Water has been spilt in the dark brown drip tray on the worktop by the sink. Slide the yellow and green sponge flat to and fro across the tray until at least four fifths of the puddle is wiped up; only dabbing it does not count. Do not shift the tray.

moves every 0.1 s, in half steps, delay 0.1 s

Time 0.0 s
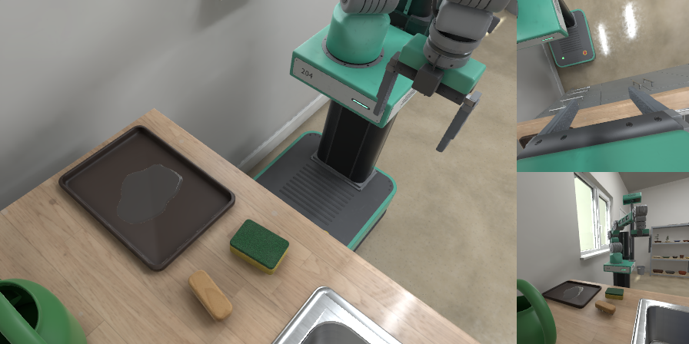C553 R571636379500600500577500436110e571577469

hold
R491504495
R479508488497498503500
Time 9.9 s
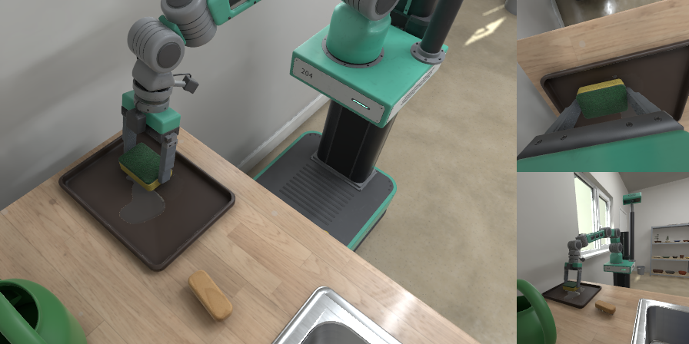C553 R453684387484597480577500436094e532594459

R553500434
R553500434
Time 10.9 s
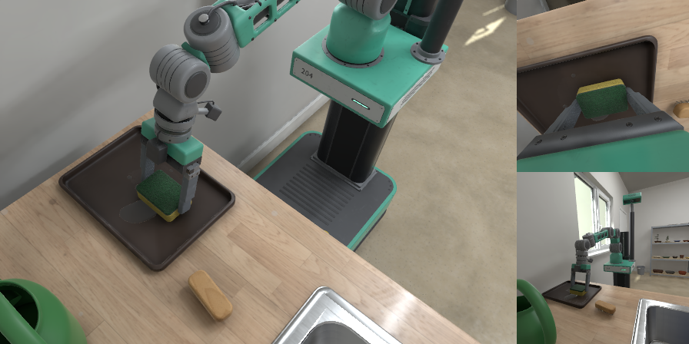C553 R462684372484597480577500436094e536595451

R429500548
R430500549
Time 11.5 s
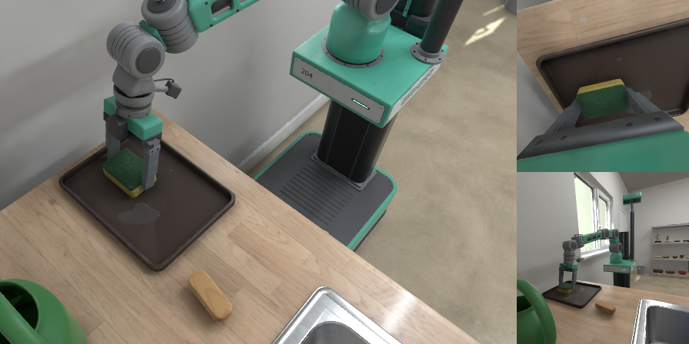C553 R443684385484597480577499436094e526597455

R514500480
R533500457
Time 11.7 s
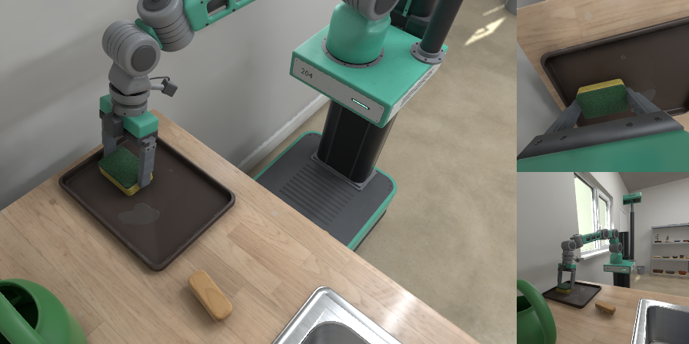C553 R442683385484597480577499436094e525598455

R544500446
R551500438
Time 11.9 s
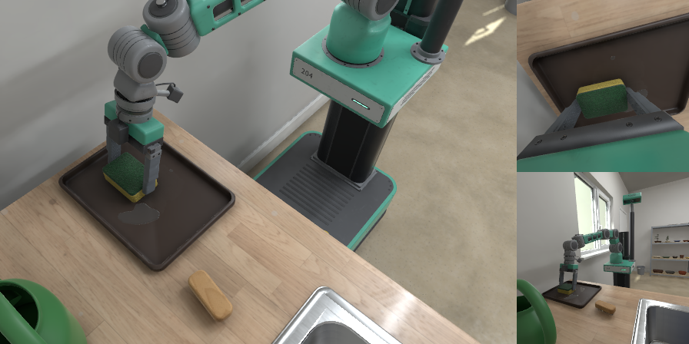C553 R446684380484597480577500436094e526598453

R554500435
R554500435
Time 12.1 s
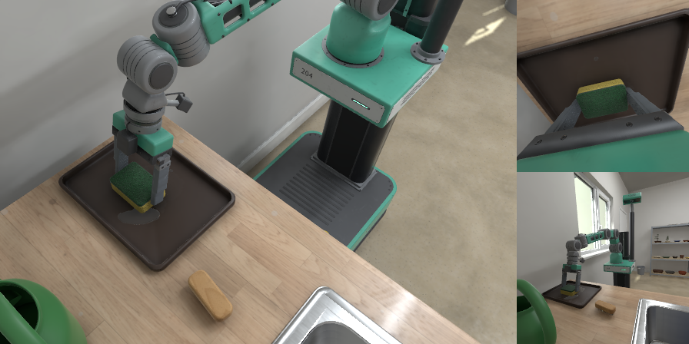C553 R451684374484597480577500436094e528598451

R550500440
R541498449
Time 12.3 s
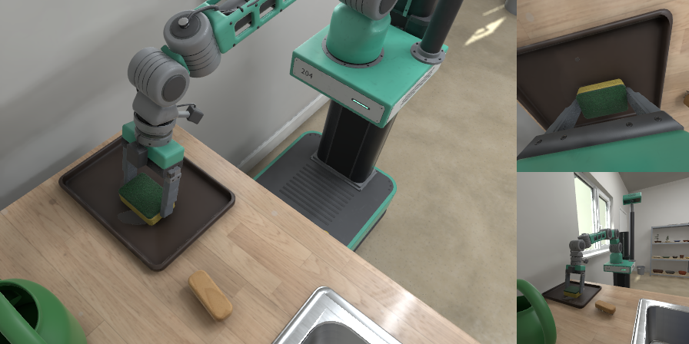C553 R457684367484597480577500436094e530598448

R529498464
R502500488
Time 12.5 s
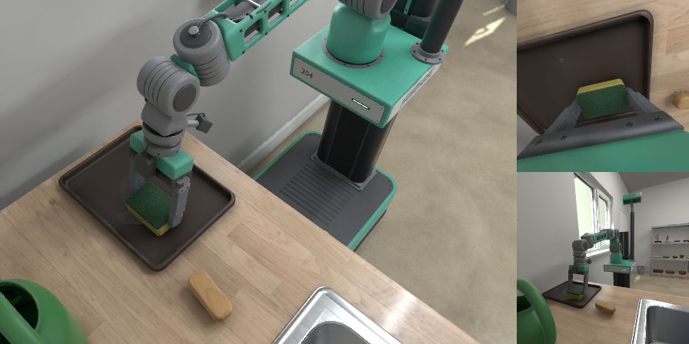C553 R460683363483597480577500436094e532598445

R479500511
R455500530
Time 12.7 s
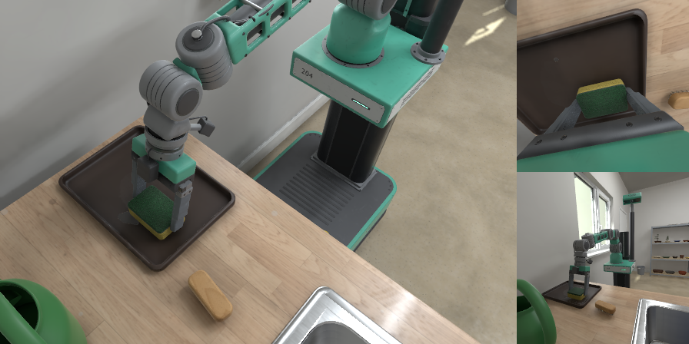C553 R460683362483597480577500436094e532599444

R442500540
R431500547
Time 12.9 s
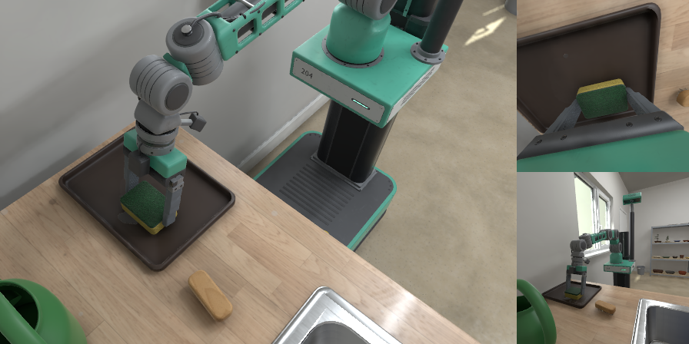C553 R455684365484597480577500436094e530599445

R429500548
R431500547
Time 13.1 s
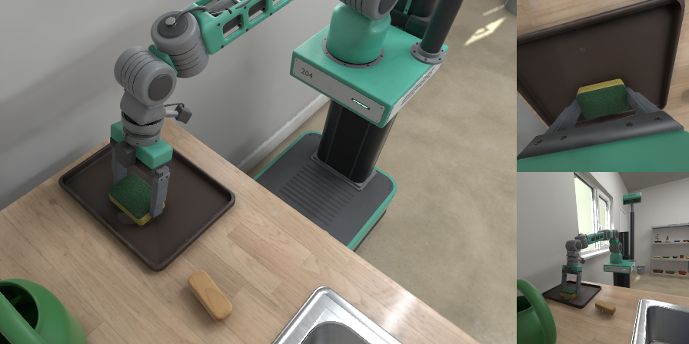C553 R448684370484597480577500436094e527600446

R437500543
R448500536
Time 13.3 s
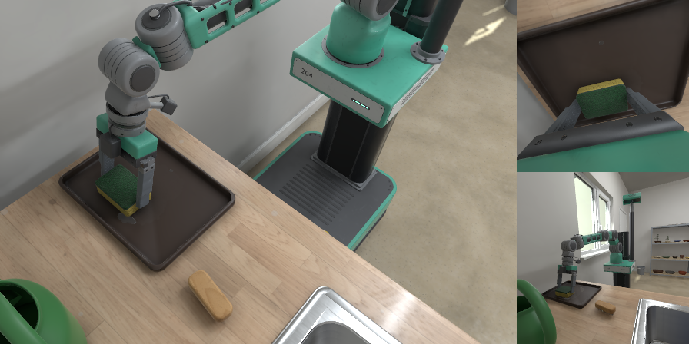C553 R442684375484597480577500436094e523602448

R460500526
R489500502
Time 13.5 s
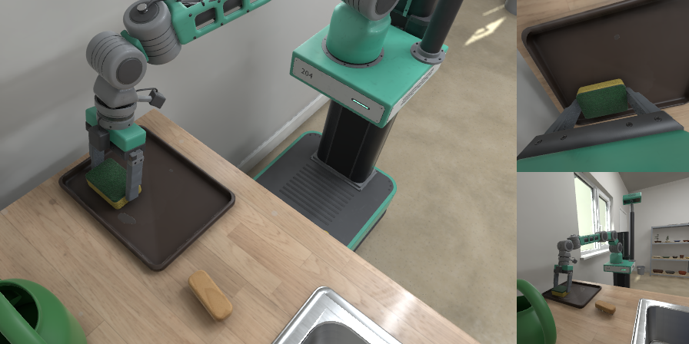C553 R437684378484597480577499436094e520603449

R514498480
R536500460
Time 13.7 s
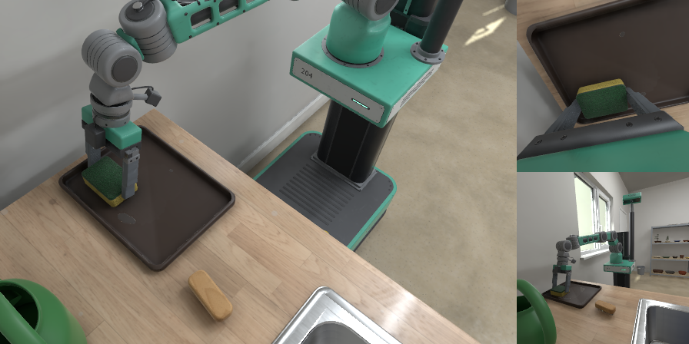C553 R436684378484597480577499436094e518604449

R549500450
R556500442
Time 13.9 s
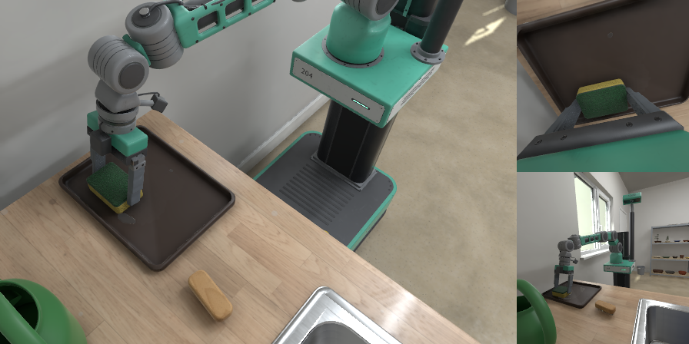C553 R440684373484597480577500436094e520603448

R557500438
R557500440
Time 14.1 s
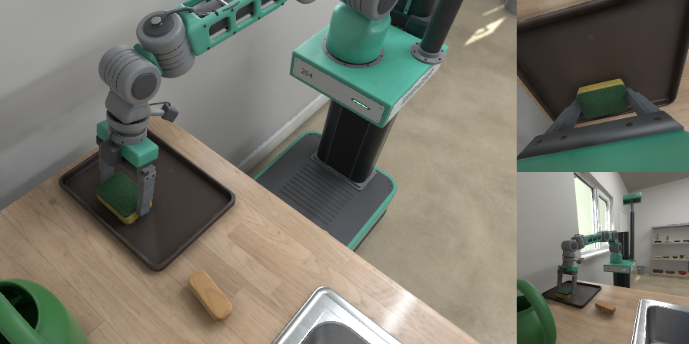C553 R446684367484597480577500436094e523603445

R553500443
R544500452
